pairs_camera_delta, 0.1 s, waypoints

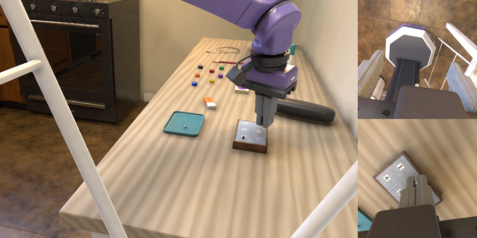R 180 0 651, 9 83 55, 73 32 -60, 5. L -413 -213 545, -4 90 43, 97 13 -18, 94. Camera 325, 4 -90 -43

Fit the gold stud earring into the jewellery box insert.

R: position x=-5 y=+6 z=+2 rotation rx=+1.0 ry=+1.0 rz=-2.0 grip=-5 | L: position x=+0 y=+0 z=+0
